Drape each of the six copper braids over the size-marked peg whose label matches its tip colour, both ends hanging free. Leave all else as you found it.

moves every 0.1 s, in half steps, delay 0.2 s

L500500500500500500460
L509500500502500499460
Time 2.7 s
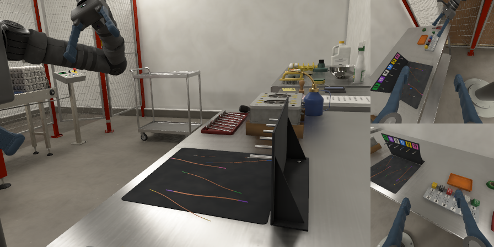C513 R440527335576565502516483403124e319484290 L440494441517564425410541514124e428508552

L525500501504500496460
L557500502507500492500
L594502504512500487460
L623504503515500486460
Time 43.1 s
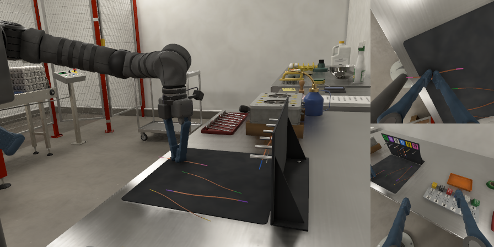C513 R440527335576565502516483403124e319484290 L491573440501600500559499419001e445509510

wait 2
L500496500
L499482498
L499466498501504497500
L502450495499508494500
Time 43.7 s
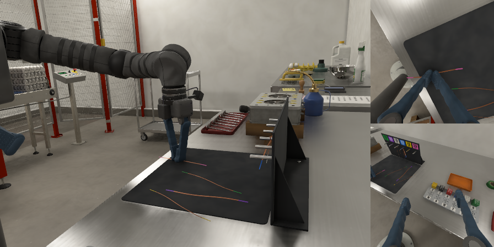C513 R440527335576565502516483403124e319484290 L491572440500600500559500419000e445508510

L504438487500520487500
L509430478500528482500
L512428467500536478500
L518432460499538476500
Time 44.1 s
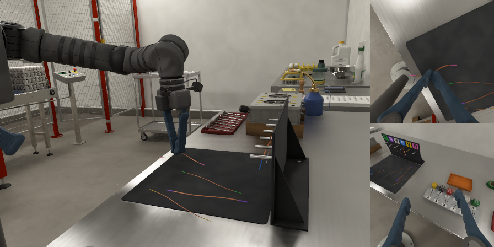C513 R440527335576565502516483403124e319484290 L491564439505600499553497415000e446503511

L520438452498538474500e507454492
L521442444498538474500e507456487
L520448438498538474500
L523454435498538474500
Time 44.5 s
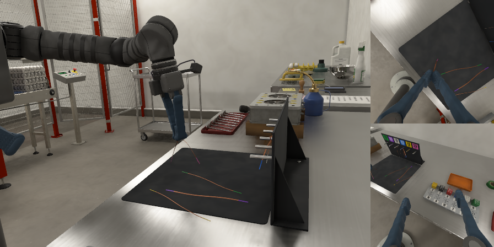C513 R440527335576565502516483403124e319484290 L495551430521598495529489405000e448495510

L526458431496538475500
L526462431496538475500
L527464428497538472500
L528466427497538472500
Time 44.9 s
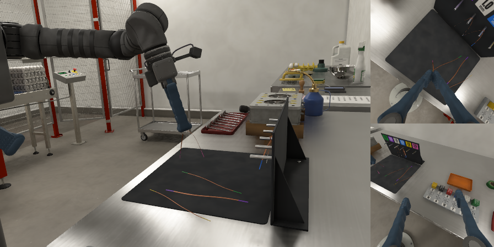C513 R440527335576565502516483403124e319484290 L498545420531594489509486401000e448492505

L527470426497538472500
L529474425498538474500
L529476425498540474500
L531478424497540472500
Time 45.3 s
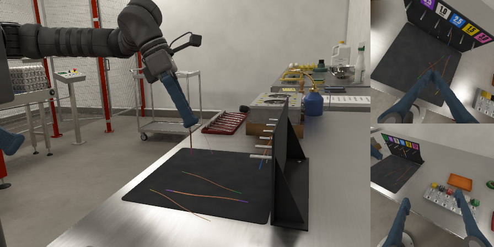C513 R440527335576565502516483403124e319484290 L502539408542588479484485402000e449491500

L533480423497538472500
L534482425497538472500
L535484424497538472500
L536486426495538473500
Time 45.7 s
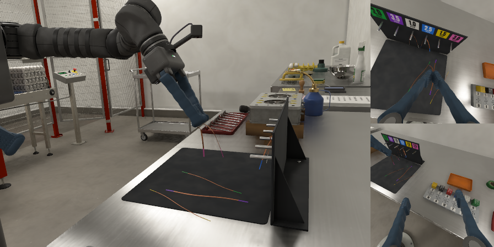C513 R440527335576565502516483403124e319484290 L507536395549581468460488409000e448492494

L539490427495538473500
L542492432496538475500
L542496441497532477500
L545498455497526481500
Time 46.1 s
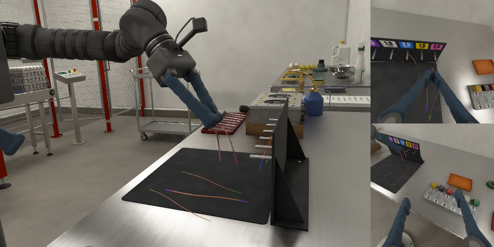C513 R440527335576565502516483403124e319484290 L513534382552573455440494420000e448495487

L549506464498516487500
L555514472
L554522477
L546528481
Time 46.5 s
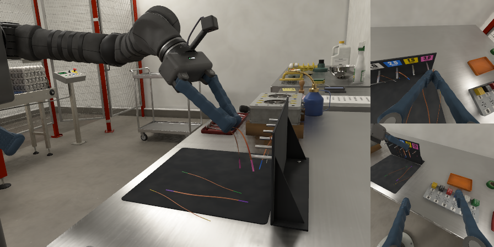C513 R440527335576565501516483403124e319484290 L522534374552567447428500430000e446497480

L534534487
L522534491
L513530495
L506524499
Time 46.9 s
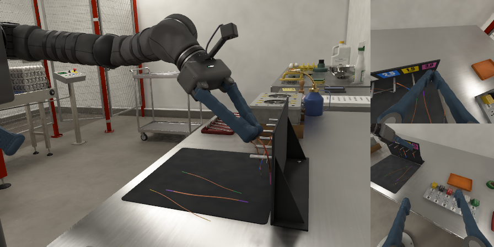C513 R440527335576565502516483403124e319484290 L528538371552567447428500430000e443498471

hold
hold
hold
hold
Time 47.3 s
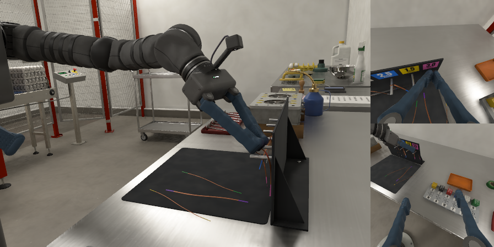C513 R440527335576565502516483403124e319484290 L529542371552567447428500430000e443500470

L504500500491500491500
L507498496485500483500
L510498497478500478500
L509496495477500476500
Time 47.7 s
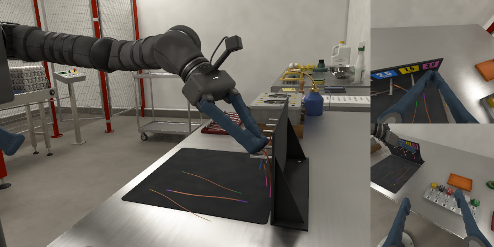C513 R440527335576565502516483403124e319484290 L530542370554564445429500430000e443502473

L504496496482500482500
L501498497
hold
hold
